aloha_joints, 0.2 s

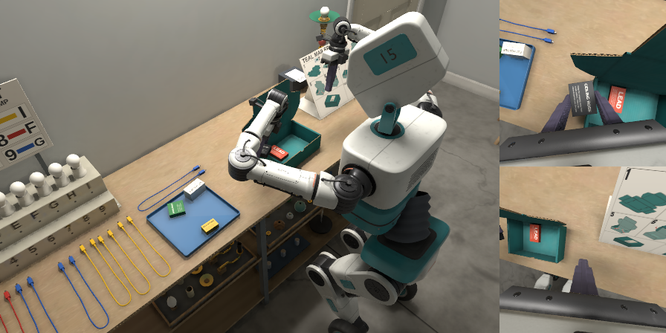R joints 110 52 -84 87 -70 105 -138, 473 -268 963, 1 18 -98, -1 -98 -18, 0. L joints 100 31 -86 102 -96 98 -89, 497 131 868, 25 10 -96, 36 -93 0, 56. Torso joints 202. Base. Camera -308 919 1858, 54 -48 -69, -71 -71 -6
[1.748, 0.535, -1.503, 1.779, -1.667, 1.706, -1.552, 0.44, 1.919, 0.901, -1.459, 1.527, -1.220, 1.840, -2.409, 0.00, 0.202, 0.000, 0.000, 0.000]

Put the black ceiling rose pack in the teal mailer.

[1.741, 0.406, -1.500, 1.708, -1.678, 1.682, -1.584, 0.37, 1.919, 0.902, -1.459, 1.527, -1.219, 1.839, -2.409, 0.00, 0.202, 0.000, 0.000, 0.000]
